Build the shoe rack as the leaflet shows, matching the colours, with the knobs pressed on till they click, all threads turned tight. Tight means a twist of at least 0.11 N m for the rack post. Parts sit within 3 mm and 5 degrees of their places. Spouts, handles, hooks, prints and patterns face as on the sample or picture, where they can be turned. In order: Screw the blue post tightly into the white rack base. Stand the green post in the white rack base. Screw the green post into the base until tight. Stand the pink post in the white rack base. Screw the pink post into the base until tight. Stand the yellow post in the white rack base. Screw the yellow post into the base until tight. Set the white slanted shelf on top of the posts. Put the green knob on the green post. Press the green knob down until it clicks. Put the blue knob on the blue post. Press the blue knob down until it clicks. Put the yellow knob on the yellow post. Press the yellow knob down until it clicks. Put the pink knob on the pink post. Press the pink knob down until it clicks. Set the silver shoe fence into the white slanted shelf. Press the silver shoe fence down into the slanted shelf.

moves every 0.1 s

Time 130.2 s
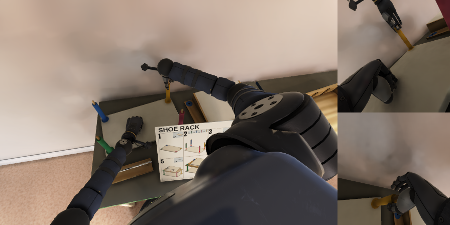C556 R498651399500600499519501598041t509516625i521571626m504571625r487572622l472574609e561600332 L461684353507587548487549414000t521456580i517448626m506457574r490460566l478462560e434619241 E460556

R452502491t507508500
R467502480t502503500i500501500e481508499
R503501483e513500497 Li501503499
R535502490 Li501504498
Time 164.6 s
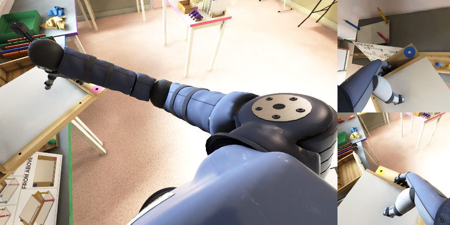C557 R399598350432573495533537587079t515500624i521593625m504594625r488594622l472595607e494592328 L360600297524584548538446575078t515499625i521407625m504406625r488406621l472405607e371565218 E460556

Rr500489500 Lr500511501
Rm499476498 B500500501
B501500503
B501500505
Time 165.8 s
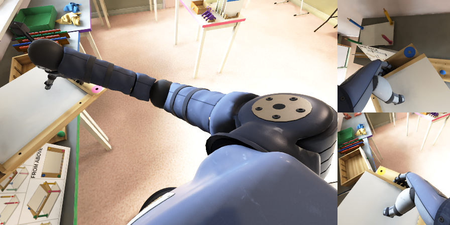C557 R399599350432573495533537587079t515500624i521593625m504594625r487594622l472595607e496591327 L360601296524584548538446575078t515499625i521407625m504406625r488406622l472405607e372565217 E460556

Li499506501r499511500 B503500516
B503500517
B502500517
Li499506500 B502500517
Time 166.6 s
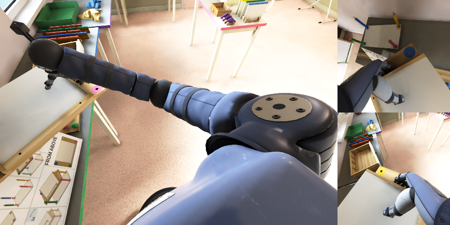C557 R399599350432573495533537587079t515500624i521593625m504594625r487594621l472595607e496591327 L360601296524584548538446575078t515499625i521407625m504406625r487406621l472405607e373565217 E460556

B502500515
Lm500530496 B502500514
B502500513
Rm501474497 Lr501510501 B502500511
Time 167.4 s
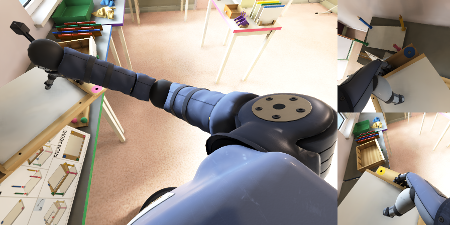C557 R399599350432573495533537587079t515500624i521593625m504594625r488594621l472595607e495591327 L360601296524584548538446575078t515499625i521407625m504406625r488406622l472405607e372565217 E460556

B500500503
Li500505501
B500500501
B501500502
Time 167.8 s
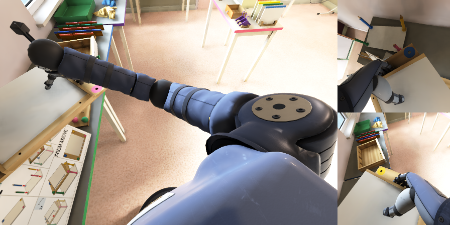C557 R399599350432573495533537587079t515500624i521593625m504594625r488594621l472595607e495591327 L360601296524584548538446575078t515499625i521407625m504406625r488406622l472405607e372565217 E460556

Rm500474496 B501500504
B501500505
Ri499489502 Lm501530495 B501500507
Lr500510500 B501500509
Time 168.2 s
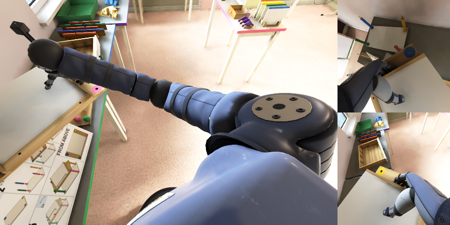C557 R399599350432573495533537587079t515500624i521593626m504594625r488594621l472595607e496591327 L360601296524584548538446575078t515499625i521406626m504406625r488406622l472405607e372565217 E460556

B501500510
Lm500530495 B502500511
Ri500489501 B502500512
Ri500489500m500474497 Li500506500 B502500514
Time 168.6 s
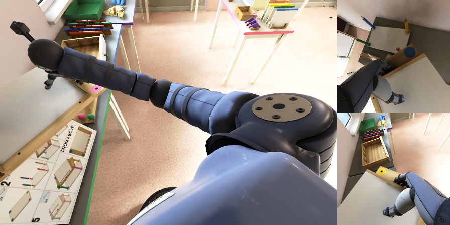C557 R399599350432573495533537587079t515500624i521593626m504594625r488594621l472595607e496591327 L360601296524584548538446575078t515499625i521406626m504406625r488406621l472405607e372565217 E460556

B502500515
Rr500490501 Lr499510501 B503500515
Ri499489500 B503500516
B503500516
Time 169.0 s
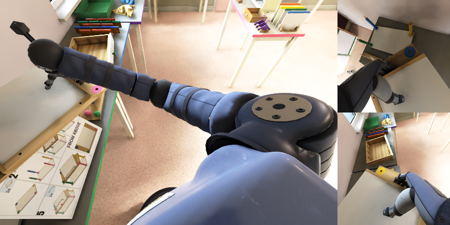C557 R399599350432573495533537587079t515500624i521593625m504594625r487594622l472595607e496591327 L360601296524584548538446575078t515499625i522407625m505406625r488406622l472405607e372565217 E460556

Li499505501 B502500517
Lm499530495 B502500517
B503500517
B503500517
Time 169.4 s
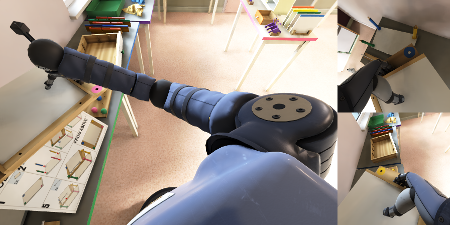C557 R399599350432573495533537587079t515500624i521593625m504594625r487594622l472595607e496591327 L360601296524584548538446575078t515499625i521407625m504406625r487406622l472405607e372565217 E460556

Ri500490501 B503500517
B502500517
Rm500474497 B502500516
B502500515
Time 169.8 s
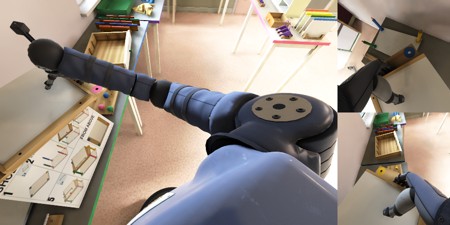C557 R399599350432573495533537587079t515500624i521593625m504594625r487594622l472595607e496591327 L360601296524584548538446575078t515499625i521407625m503406625r487406622l472405607e373565217 E460556

Rr500490500 B503500514
B502500514
B502500513
Lm501530495 B502500511
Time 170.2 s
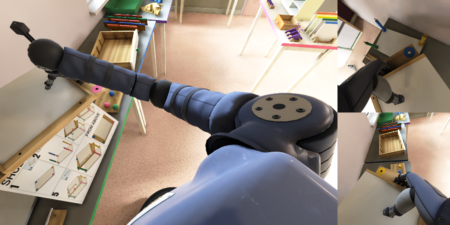C557 R399599350432573495533537587079t515500624i521593625m504594625r487594621l472595607e496591327 L360601296524584548538446575078t515499625i521407625m503406625r487406622l472405607e373565217 E460556

Lr501510500 B502500509
B501500508
B501500507
B501500505
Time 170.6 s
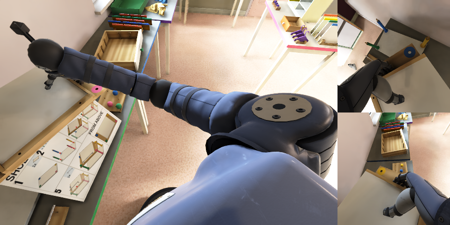C557 R399599350432573495533537587079t515500624i521593625m504594625r487594621l472595607e495591327 L360601296524584548538446575078t515499625i521407625m504406625r488406621l472405607e372565217 E460556

B500500504
Rr501490501
hold
B501500501
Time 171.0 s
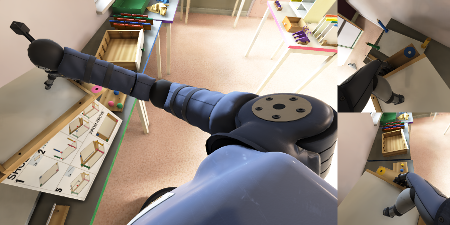C557 R399599350432573495533537587079t515500624i521593625m504594625r488594622l472595607e495591327 L360601296524584548538446575078t515499625i521407625m504406625r488406621l472405607e372565217 E460556

B501500503
Lr499510501 B501500505
B501500507
B501500508
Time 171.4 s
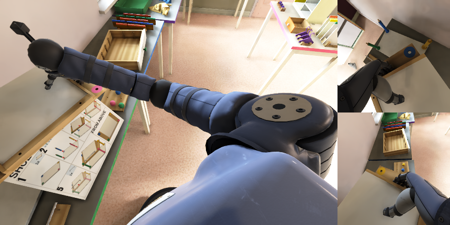C557 R399599350432573495533537587079t515500624i521593625m504594625r488594622l472595607e496591327 L360601296524584548538446575078t515499625i521407625m504406625r487406622l472405607e373565217 E460556

Ri499490501r500490500 B501500510
B502500511
B502500513
Lr500510500 B502500514
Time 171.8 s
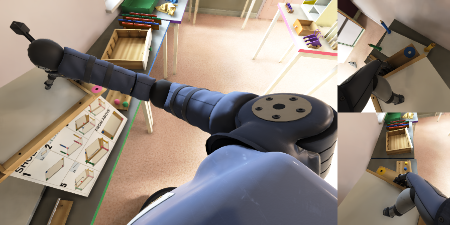C557 R399599350432573495533537587079t515500624i521593625m504594625r487594621l472595607e496591327 L360601296524584548538446575078t515499625i521407625m504406625r487406622l472405607e372565217 E460556

Lm500531495 B502500515
B503500515
B503500516
B503500517
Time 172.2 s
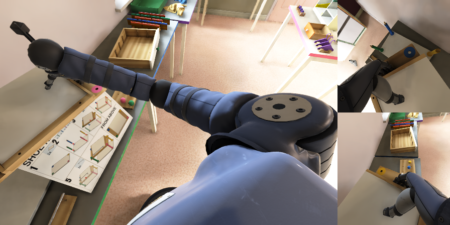C557 R399599350432573495533537587079t515500624i521593625m504594625r487594621l472595607e496591327 L360601296524584548538446575078t515499625i521407625m504406625r488406621l472405607e372565217 E460556

B502500517
B502500517
Ri500489501m501473497 B503500517
B503500517
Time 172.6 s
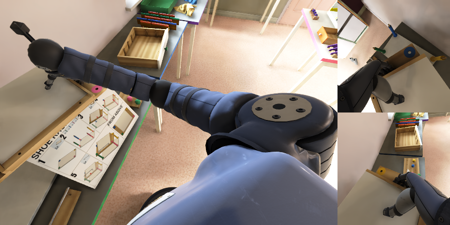C557 R399599350432573495533537587079t515500624i521593625m504594625r488594621l472595607e496591327 L360601296524584548538446575078t515499625i521407625m504406625r488406621l472405607e372565217 E460556

B503500517
Lm499530495 B502500516
Rr500490501 B502500515
B502500514
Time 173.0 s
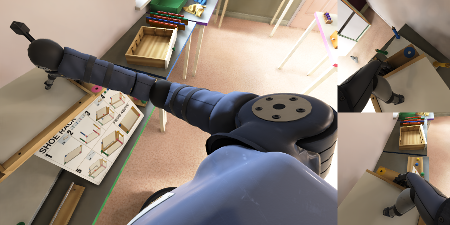C557 R399599350432573495533537587079t515500624i521593626m504594625r488594621l472595607e496591327 L360601296524584548538446575078t515499625i521407625m503406625r487406621l472405607e373565217 E460556

Lr500509501 B502500513
Rr500490501 B502500512
B502500511
Li501506500m501531495 B502500509
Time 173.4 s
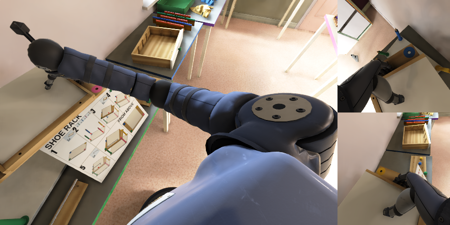C557 R399599350432573495533537587079t515500624i521593626m505594625r488594622l472595607e496591327 L360601296524584548538446575078t515499625i521407625m503406625r487406622l472405607e373565217 E460556

Rm500473497 B501500508
B501500506
B501500504
Rm499473496 B500500502
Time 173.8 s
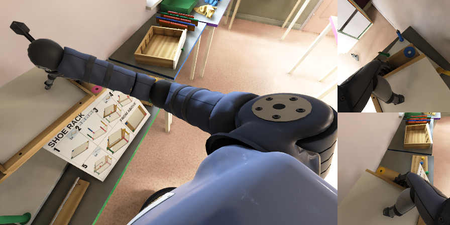C557 R399599350432573495533537587079t515500624i521593625m504594625r488594622l472595607e495591327 L360601296524584548538446575078t515499625i521407625m504406625r487406622l472405607e372565217 E460556

Li500505501
Rr500490500 B500500501
Lm500531494 B501500503
B501500505
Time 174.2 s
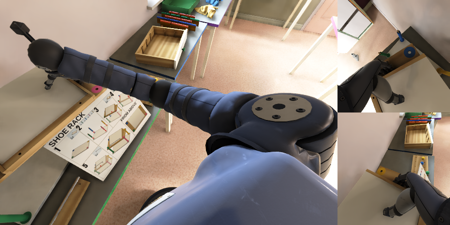C557 R399599350432573495533537587079t515500624i521593625m503594625r487594622l472595607e495591327 L360601296524584548538446575078t515499625i521407625m504406625r487406622l472405607e372565217 E460556

Ri500490500m501473496 B501500506
Li499505501 B501500507
B501500509
B502500511
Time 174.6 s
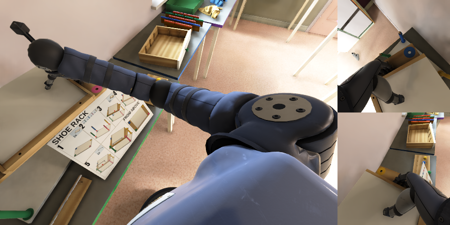C557 R399599350432573495533537587078t515500624i521593625m504593625r487594621l472595607e496591327 L360601296524584548538446575078t515499625i521407626m504406625r487406622l472405607e372565217 E460556

Li500505500r501510500 B502500512
B502500513
B502500514
Ri499490501 B502500515
